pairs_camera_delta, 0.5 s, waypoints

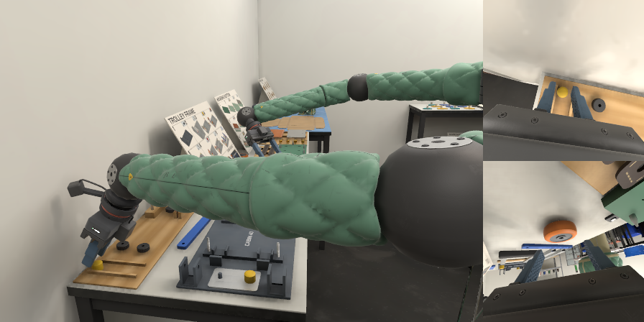R 117 -27 1351, 45 79 -43, 83 -19 53, 78. L -306 195 694, -49 80 34, 19 -28 94, 31. Base. Camera 1218, -3 -96 -29

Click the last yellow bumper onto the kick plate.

R: position x=+0 y=+0 z=+0 rotation rx=+0.3 ry=-0.2 rz=+0.2 | L: position x=+1 y=+11 z=+3 rotation rx=+0.1 ry=+0.4 rz=-0.5 grip=-31 | base forward=+0 left=+0 turn_left=+0.0
